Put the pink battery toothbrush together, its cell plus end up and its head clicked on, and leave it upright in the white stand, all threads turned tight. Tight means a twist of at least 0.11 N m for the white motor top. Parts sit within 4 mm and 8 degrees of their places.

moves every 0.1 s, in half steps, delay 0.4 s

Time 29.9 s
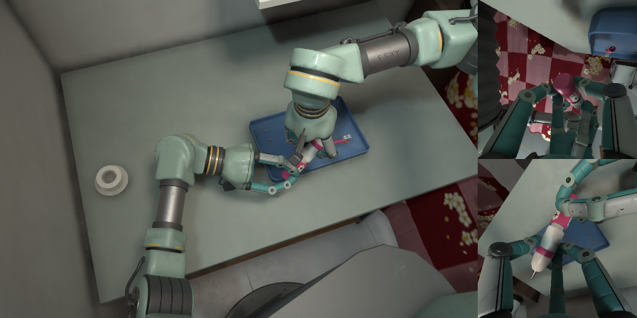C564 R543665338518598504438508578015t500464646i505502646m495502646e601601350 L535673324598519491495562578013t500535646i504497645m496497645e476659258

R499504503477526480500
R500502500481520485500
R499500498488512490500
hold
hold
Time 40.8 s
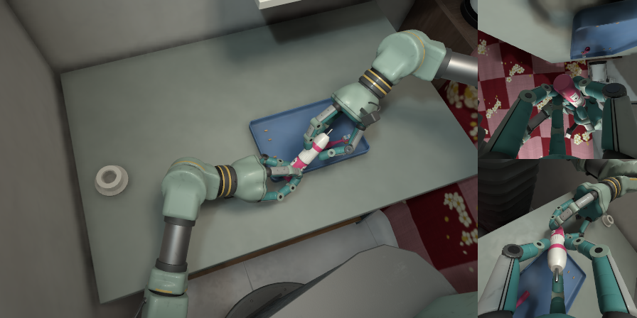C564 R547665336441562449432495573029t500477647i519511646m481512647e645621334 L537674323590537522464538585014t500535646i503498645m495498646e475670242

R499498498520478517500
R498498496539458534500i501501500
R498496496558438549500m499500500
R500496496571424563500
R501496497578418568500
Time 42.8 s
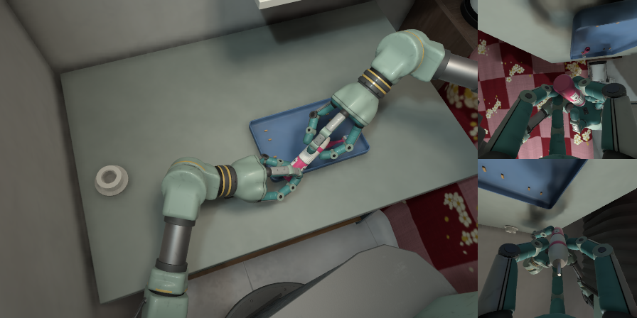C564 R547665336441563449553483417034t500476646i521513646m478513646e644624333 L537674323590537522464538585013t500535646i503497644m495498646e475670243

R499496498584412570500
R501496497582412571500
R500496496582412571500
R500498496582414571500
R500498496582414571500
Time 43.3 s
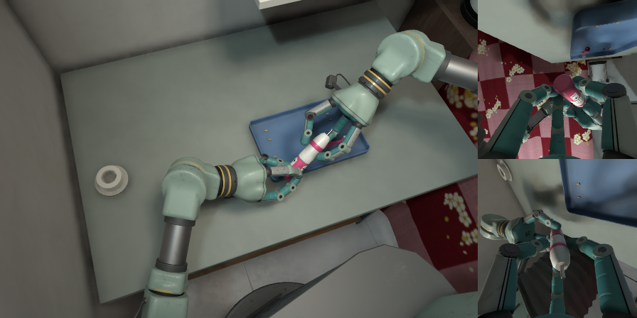C564 R547665336441563450580554474034t500476646i521513646m478513646e644625332 L537673323590537522464538585014t500535646i503497644m494498646e475670242

R498498496582414571500
R499496498582414571500
R499496498584414570500
R499496498583414568500
R500498496576420563500
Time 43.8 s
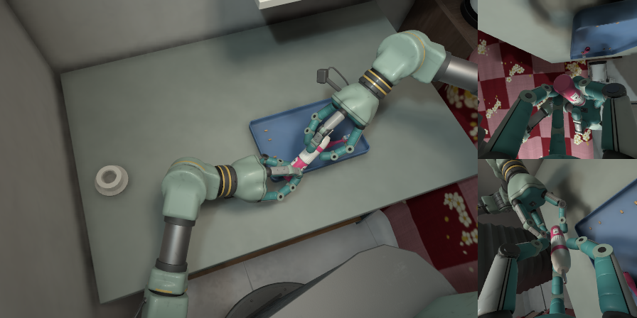C564 R547665336440562449526575561034t500476646i521513646m478513646e644626332 L537674323590537522464538585013t500535646i502497644m495498646e475670243

R500498496562434554500
R501498497543454537500
R499496498524474522500
R499496498
hold
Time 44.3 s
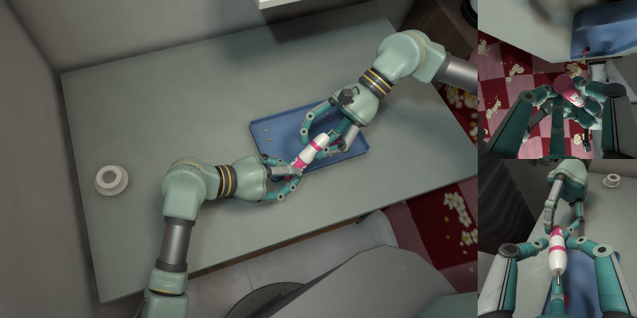C564 R547665336440562449457529586034t500476646i521513646m478513646e644626332 L537673323590537522464538585013t500535646i502497644m494498646e475670243

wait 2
Rt500504500i497498500m504498500
hold
Ri497498500m504498500
Rt500504501i497498501m499500500
Ri497498501
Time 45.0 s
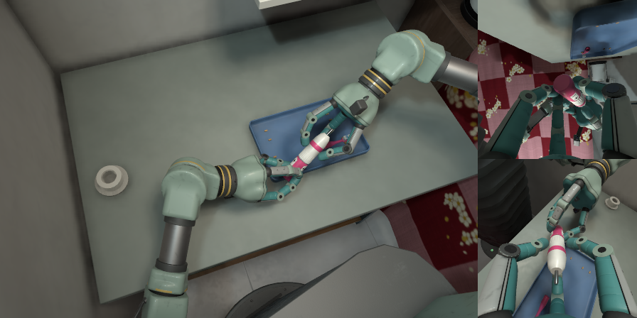C564 R547665336440562449449520584033t500476646i521512646m478513646e644627332 L537674323590537522464538585013t500535646i502497644m495498646e475670243

Rt500499500i496498500
Rt500502499i498499499m502498499
Rt500506497i494496497m508495497
Rt500511496i489493494m513492495
Ri488493494m513492494
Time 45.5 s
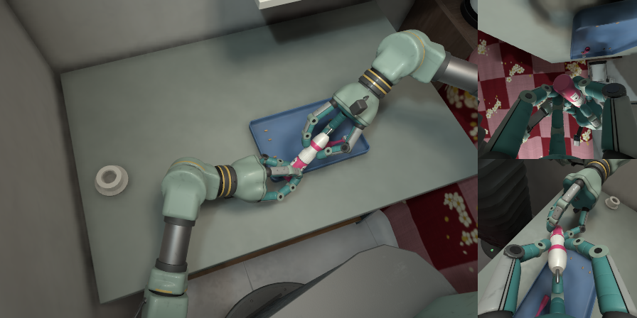C564 R547664336440562449449520584027t500480647i517510647m479513647e644627332 L537674323590537522464538585013t500535646i502497644m495498646e475670242

Rt500508497i491495495m510494496
hold
R500498496495508494500
R500498496480520483500 L498498496503498501500
R500498496461540466500 L500498496504496503500
R498496496441560449500 L500498496504496504500
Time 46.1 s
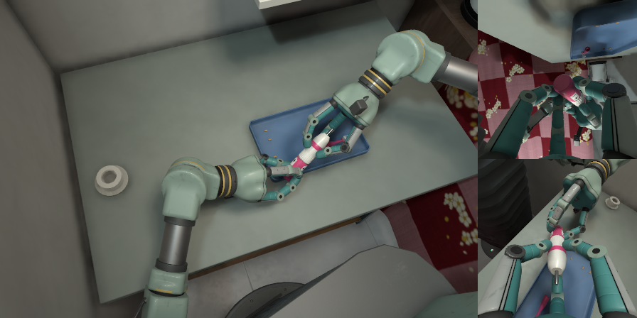C564 R547665336440562449449520584024t500482646i515509646m480512647e644627332 L537673323590537522464538585013t500535646i502497644m495498646e475670243

R499496498429576437500 L501498497504494504500
R499496498422584432500 L501498497507494505500
R499498498419586431500 L501498497507494505500
R500498496418586429500 L501498497507494505500
R500496496418586429500 L501498497504494504500
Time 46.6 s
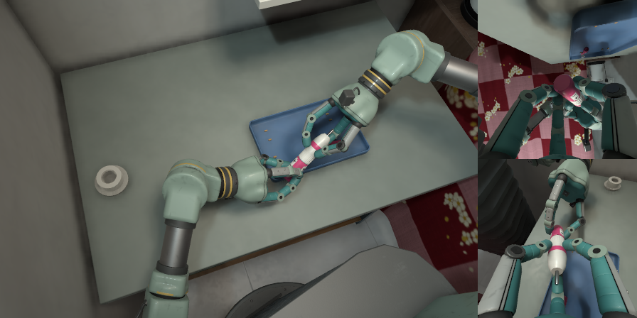C564 R547665336441562449491558581024t500482646i516509646m480512647e644626332 L537674323589538525461535585014t500535646i503498644m494498646e475671241

R500496496418586429500i489496495 L501498497504494504500
R498496496418586429500e498490505 L500498496504494504500
R498498496418586429500 L500498496504494504500
R500498496418586429500i488496495m509492495 L500498496504492504500
R500498496418588429500 L501498497507492505500
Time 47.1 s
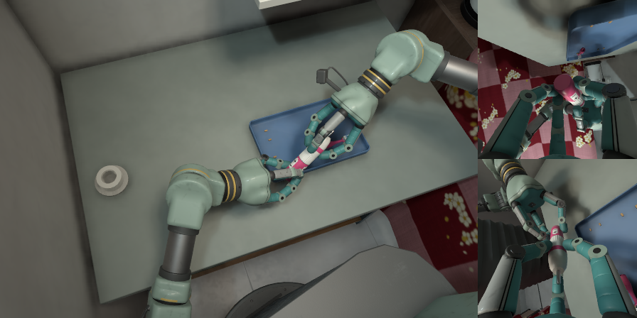C564 R547665336441562448557577528024t500482646i517509646m481513647e644626332 L537674323587540529457530585014t500535646i503498645m494498646e477673239

R500496496418588429500 L501498497507492505500
R500496496418586429500 L501498497507494505500
R500496496418586429500t500509496i487496494 L501498497504494504500
R498498496418586429500t500510496i486496494m511491495 L501498497504494504500
R498498496418586429500t500511495i485495493m512491494 L501498497504494504500
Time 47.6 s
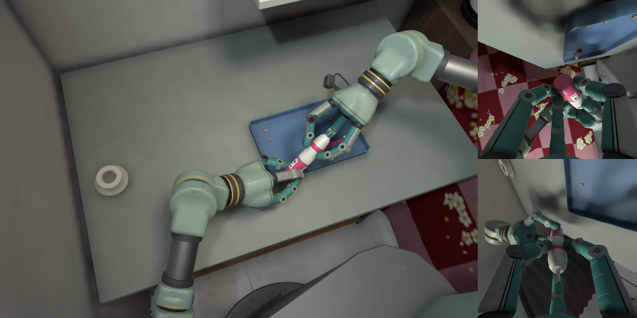C564 R547665336440562449576525441024t500482647i516509646m481512646e644624333 L538674323583542536452524584014t500535646i503498645m494498646e478674237

R498496496418586429500 L501498497504494504500
R501496497418586429500m513491494 L501498497505494506500
R501496497418586429500 L501498497505494506500
R501498497418586429500 L501498497507494505500
R498498496418586429500 L501498497506494504500
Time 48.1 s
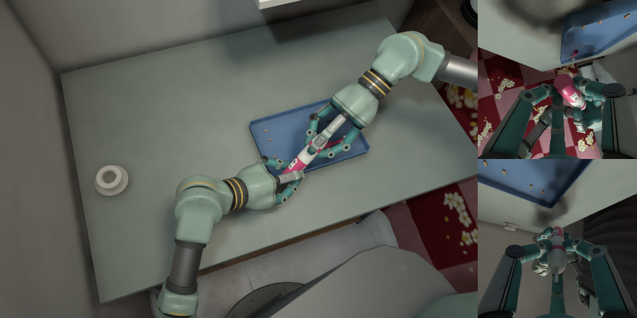C564 R547665336440562449522451415023t500482646i516509646m481512646e644623333 L538674323581543540448520583013t500535646i503497644m495497646e479676235

R499496498418586429500 L500498496506494504500
R499496498418586429500 L502498495505494506500
R499496498418586429500 L502498495505494506500e517508494
R499498498418586429500t501509496i487497495m511492495 L503498496505494506500
R499498498418588429500t501510495i486496494m513491494 L501498497506496504500
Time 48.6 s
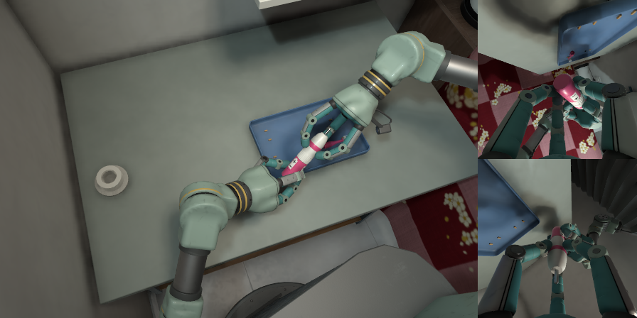C564 R547665336440562449454421459023t500482646i516509646m481512646e645622333 L538674323578544545444515581013t500535646i503497644m495498646e481677233

R499498498418588429500t501511495i486495493 L501498497507496505500
R500496496425580434500t501511495m514491493 L500498496506496504500
R500496496438566446500t501507497i490498496m509492496 L500498496504496504500
R500496496455546462500t501508496i488499495m509490495 L501496497504496503500i475516476
Rt501510496i485498494m509488495 L499496498
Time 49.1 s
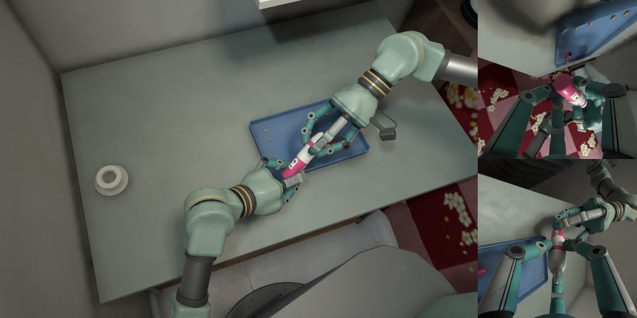C564 R547665336440562450420456541023t500482646i516509646m481512646e645621334 L538675323574545550441510580013t500535646i502497644m495498646e484679231

Rt501511495i483498493m510486493
Rt501511495i485500494m510484493
Rt501510495
Rt501510495i487501495
Rt501508497i490501497m508488495
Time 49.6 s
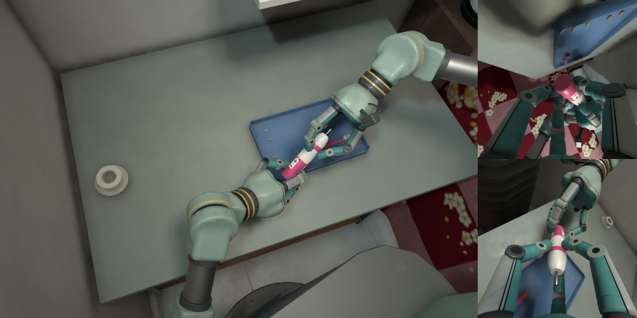C564 R547665336440562449432494573022t500482646i514507645m482515647e645621334 L538675323572545552439507579013t500536646i502498644m494498646e485679230

Rt500503499i497500499m503496499
Rt500499500i501500500m499500500
Rt500498500i502501500m498501500
Rt500497500i503502500m497501500
Rt500496500i503502500
Rm498500500
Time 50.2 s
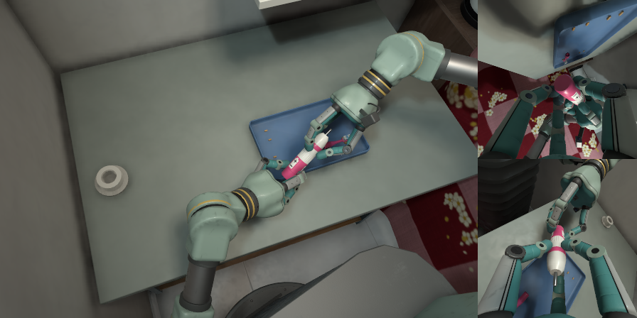C564 R547665336440562449432494573023t500482646i515507646m481516647e645621334 L538675323572545552439507579013t500536646i502498644m494498646e485679230

hold
R499498498503498501500i501501500
R499498498512488510500
R499498498523476520500t500499500i502501500
R498496496533468526500i502502500m501497499
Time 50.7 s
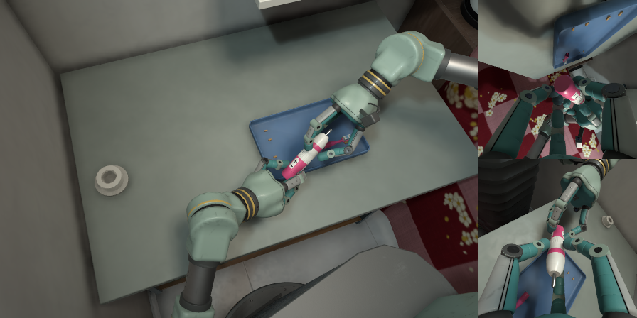C564 R547665336440562449432494573032t500477646i518509646m477517647e645621334 L538675323572545552439507579013t500536646i502498644m494498646e485679230

R498496496534466528500t500499500m502496499
R498496496526474521500t500499500i502502501
Rm501498500
hold
hold
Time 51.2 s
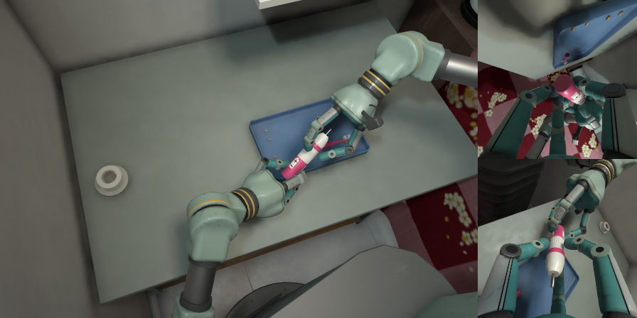C564 R547665336440562449424475559033t500476646i520511646m477515647e644621334 L538675323572546552438507579013t500536646i501498644m495498646e485679230

hold
Rt500505500i495498500m504497500
hold
Rt500505500m500499500
Rt500499500i495498500
